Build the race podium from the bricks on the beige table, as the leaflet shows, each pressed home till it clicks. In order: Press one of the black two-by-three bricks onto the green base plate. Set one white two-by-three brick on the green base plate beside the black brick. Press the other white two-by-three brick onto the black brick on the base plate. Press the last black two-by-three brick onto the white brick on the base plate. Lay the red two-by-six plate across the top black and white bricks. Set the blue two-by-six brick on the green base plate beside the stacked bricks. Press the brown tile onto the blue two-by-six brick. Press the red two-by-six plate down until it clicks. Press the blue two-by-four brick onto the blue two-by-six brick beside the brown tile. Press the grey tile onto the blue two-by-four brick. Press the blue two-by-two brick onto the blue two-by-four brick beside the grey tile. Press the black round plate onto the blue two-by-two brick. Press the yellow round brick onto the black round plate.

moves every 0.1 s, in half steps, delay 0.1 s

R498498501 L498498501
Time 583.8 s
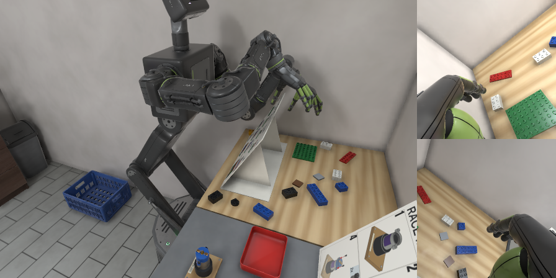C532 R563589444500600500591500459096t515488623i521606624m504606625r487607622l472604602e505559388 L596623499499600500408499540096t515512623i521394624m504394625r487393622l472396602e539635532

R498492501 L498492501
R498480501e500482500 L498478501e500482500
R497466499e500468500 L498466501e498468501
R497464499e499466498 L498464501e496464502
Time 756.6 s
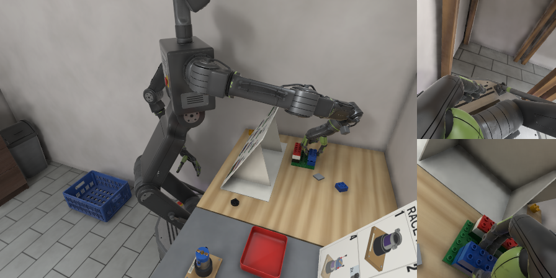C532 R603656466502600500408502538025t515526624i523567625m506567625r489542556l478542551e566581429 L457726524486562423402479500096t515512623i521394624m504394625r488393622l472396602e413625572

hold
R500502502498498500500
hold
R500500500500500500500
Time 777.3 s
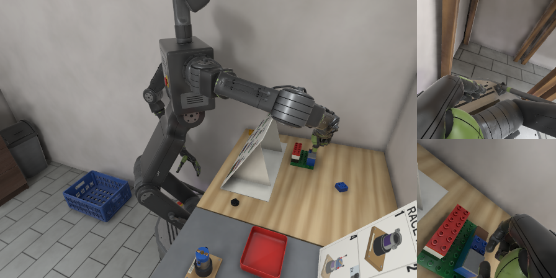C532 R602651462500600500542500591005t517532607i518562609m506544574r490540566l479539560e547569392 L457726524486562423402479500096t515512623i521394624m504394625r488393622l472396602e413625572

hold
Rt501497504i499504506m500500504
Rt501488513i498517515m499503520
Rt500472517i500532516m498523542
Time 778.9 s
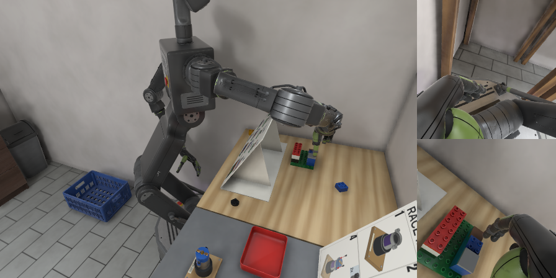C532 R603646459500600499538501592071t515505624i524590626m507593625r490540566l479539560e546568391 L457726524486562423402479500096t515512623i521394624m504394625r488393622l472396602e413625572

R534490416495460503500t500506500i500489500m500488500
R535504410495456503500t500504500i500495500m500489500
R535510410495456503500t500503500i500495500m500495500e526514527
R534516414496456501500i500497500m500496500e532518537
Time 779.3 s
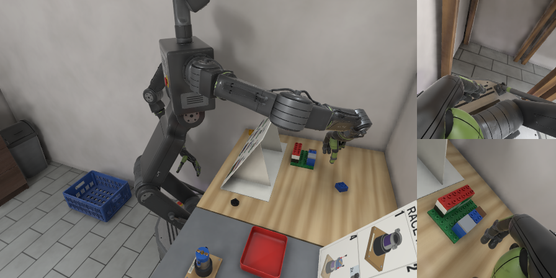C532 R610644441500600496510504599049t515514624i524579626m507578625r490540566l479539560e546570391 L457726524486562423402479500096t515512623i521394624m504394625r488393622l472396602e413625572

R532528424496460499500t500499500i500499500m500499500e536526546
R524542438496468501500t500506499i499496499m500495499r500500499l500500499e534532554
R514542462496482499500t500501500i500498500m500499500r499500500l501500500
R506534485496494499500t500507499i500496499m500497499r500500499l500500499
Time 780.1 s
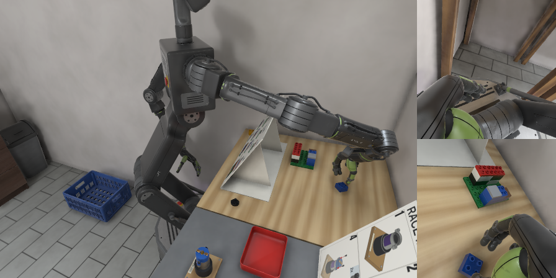C532 R616655425501600493483507598042t515519624i523575625m507576625r490540566l479539560e555579404 L457726524486562423402479500096t515512623i521394624m504394625r488393622l472396602e413625572

hold
hold
R502518500
R504538499
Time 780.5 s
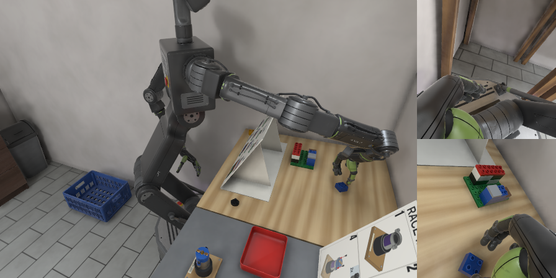C532 R617655424502600493483507598043t515518624i523576625m507576625r490540566l479539559e555579404 L457726524486562423402479500096t515512623i521394624m504394625r488393622l472396602e413625572

R504546501
R501538502
R500522502
hold
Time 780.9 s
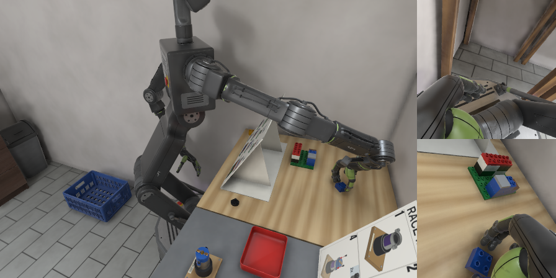C532 R617665424501600493483507598043t515518624i523576625m507576625r490540566l479539559e557585410 L457726524486562423402479500096t515512623i521394624m504394625r488393622l472396602e413625572

hold
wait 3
Rt500504500i500496500m500495499
Rm500495499
Rt500504500i500496500m500495500
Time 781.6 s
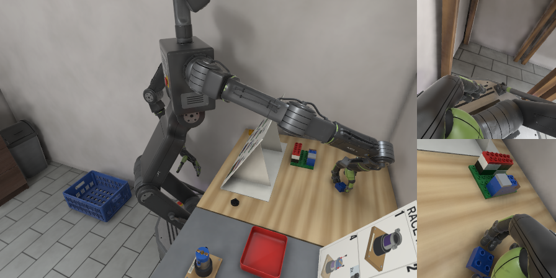C532 R617665424501600493483507598042t515518624i523575625m506575625r490540566l479539559e558586410 L457726524486562423402479500096t515512623i521394624m504394625r488393622l472396602e413625572

Rt500504500i500496500m500496500
Ri500496500m500496500
Rt500503500i500496500m500495500
Rt500503500i500496500m500496500
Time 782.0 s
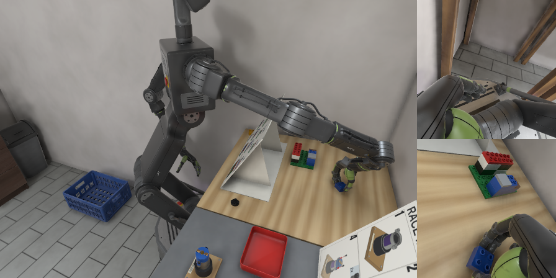C532 R617665424501600493483507598031t515523624i523569625m506569625r490540566l479539559e557586410 L457726524486562423402479500096t515512623i521394624m504394625r488393622l472396602e413625572

Rt500498500i500495500m500501500
Rt500506499i500498499m500498499r500500499
Rt501519496i499493498m499492497r500500497l500500498
Rt503531490i498488496m499486495l500500497
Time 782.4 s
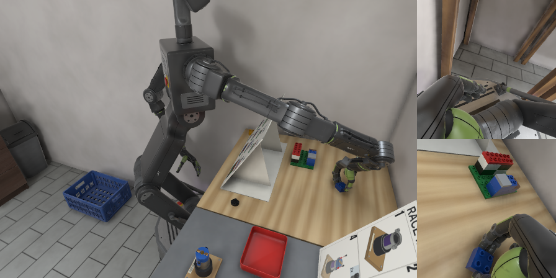C532 R617665424501600493483507598029t515523624i524567625m507567625r490540566l479539559e557586410 L457726524486562423402479500096t515512623i521394624m504394625r488393622l472396602e413625572

Rt503531489i498485495m499485494r500500497
R500488502t503531489i498484495m500484494r500500497l501500497
R500470502i498483495r500500497
R498446508500494500500r500500497l501501498
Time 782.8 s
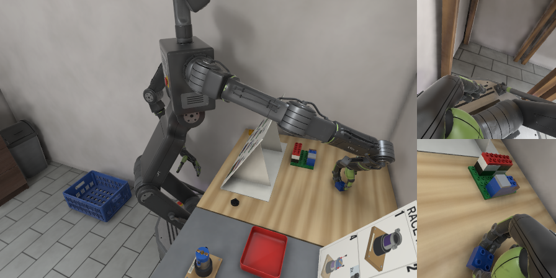C532 R617663424501600493483507598026t515526624i523567625m507567625r490540562l479539556e557585410 L457726524486562423402479500096t515512623i521394624m504394625r488393622l472396602e413625572

R495422521500488500500r500500497l500500498e497446472
R489424545500474500500
R479448575500456500500t503531488r500501497l500500498
R474472594500446500500
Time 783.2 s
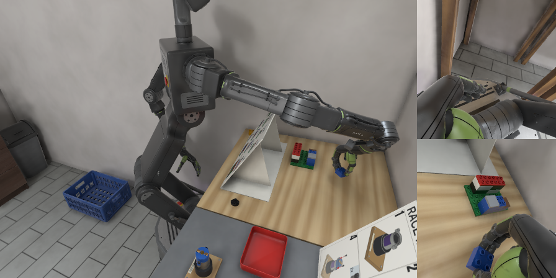C532 R616649431503600493469507595026t515526624i523566625m507566625r490540559l479539553e557576405 L457726524486562423402479500096t515512623i521394624m504394625r488393622l472396602e413625572

R474480601500442500500
R474482603500440500500r499501499l500501499
R474482601502440500500e530490559
R475488599502442500500e532492568
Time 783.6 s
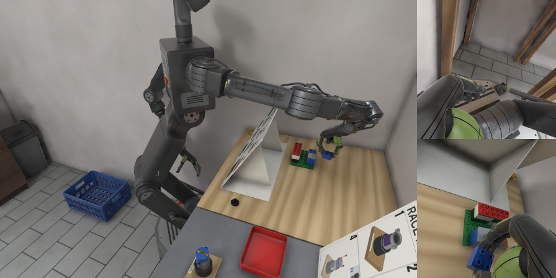C532 R610645452506600495431508572025t515526624i523567625m507567625r490541557l479540552e561574412 L457726524486562423402479500096t515512623i521394624m504394625r488393622l472396602e413625572

R476496595500444500500m498484493r500502499l500501499e529498573
R479510573500456502500
R488526540500476502500
R495528513502492500500
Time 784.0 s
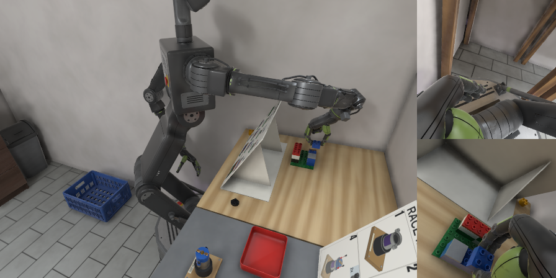C532 R606646470507600497410508543025t515526624i523567625m505567625r490543556l478541551e567574427 L457726525486562423402479501096t515512623i521394624m504394625r488393622l472396602e413625572

R498514501
hold
hold
hold
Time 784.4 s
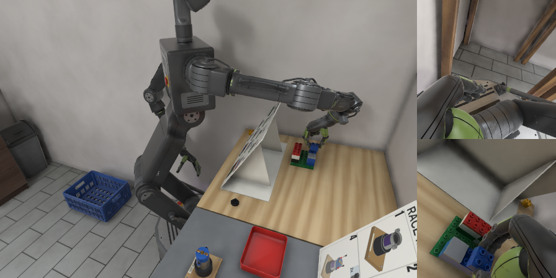C532 R605649471507600498409507542025t515526624i523567625m505567625r490543556l478541551e567576429 L457726524486562423402479500096t515512623i521394624m504394625r488393622l472396602e413625572

hold
R495508497500498502500
R491518494499496504500
R493514496
hold
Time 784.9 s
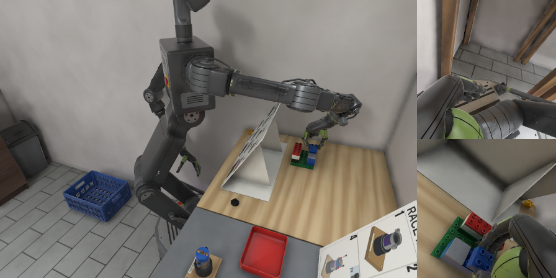C532 R605651470506600498409506540025t515526624i523567625m505567625r490543556l478541551e567577429 L457726524486562423402479500096t515512623i521394624m504394625r488393622l472396602e413625572

R498498501500498500500
hold
hold
hold
